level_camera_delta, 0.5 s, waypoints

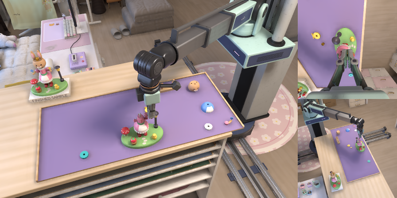R -17 676 592, 0 100 0, 25 0 -97, 1. Base. Camera 1669, -3 71 70, 100 4 0

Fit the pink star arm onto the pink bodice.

R500510499500500500499 B500501500
